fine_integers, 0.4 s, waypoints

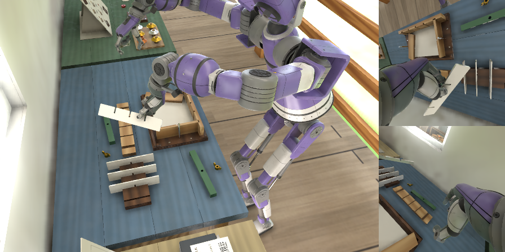R 543 -322 252, -3 15 -99, 98 17 0, 41, tips 15 9 117, 15 85 118, 6 44 74, -10 40 66. L 601 41 210, 77 5 -63, 51 54 67, 0, tips 15 -38 124, 24 -52 125, 6 -52 125, -11 -39 60. Base. Camera 749 875 946, -26 -68 -69, -93 37 0
54265,-32164,25219,-19410,-23109,-1468,4094,1507,852,11687,1479,8523,11788,609,4369,7401,-997,4041,6563,60095,4130,21012,10950,20469,5796,0,1536,-3823,12379,2367,-5236,12471,591,-5216,12510,-1051,-3949,5996,0,0,0

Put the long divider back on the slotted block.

54259,-32153,25208,-19410,-23108,-1457,4096,1414,904,11640,1541,8434,11774,610,4392,7392,-997,3975,6510,62141,12261,20392,7217,23932,3305,0,1701,-5309,11842,2230,-4562,12264,586,-4372,12114,-1052,-3941,5994,8,15,3
